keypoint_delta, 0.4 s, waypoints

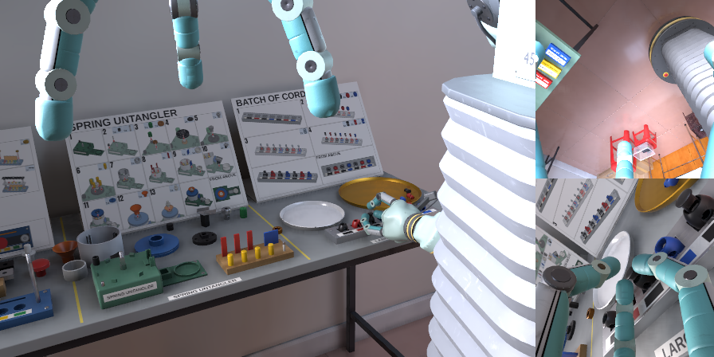R 222 507 1118, -41 16 90, 6 99 -15, 16, tips 0 -14 147, 15 8 147, -15 9 147. L -49 57 316, 0 100 0, -15 0 99, 142, tips 0 82 147, 71 -41 147, -71 -41 147. Base. Camera 553, -2 34 94, 100 5 0

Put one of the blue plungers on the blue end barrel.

R501496497501495501501504500t500497500i500500500m500500499 L500500500 B500500500
